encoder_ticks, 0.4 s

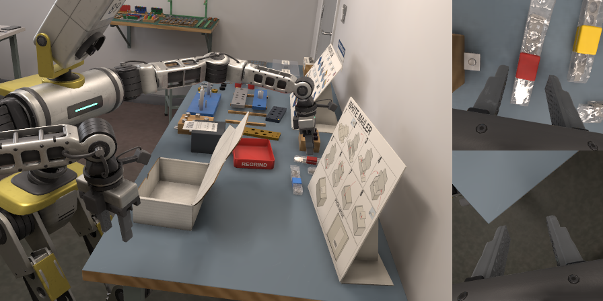R joints 113 60 -102 110 110 -86 -38, 408 -226 139, 1 18 -98, 100 -3 0, 44. L joints 101 61 -113 50 101 -70 4, 529 573 53, 23 7 -97, 30 -95 0, 45. Torso joints 357. Base. Camera 936 -789 677, -42 80 -43, 87 49 7
3332,2725,888,3299,3297,1075,1611,44,3198,2748,765,2619,3203,1256,2098,45,357,0,0,2048

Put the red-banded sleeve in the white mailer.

3332,2725,888,3299,3298,1075,1611,44,3129,2721,781,2569,3226,1302,2074,45,357,0,0,2048
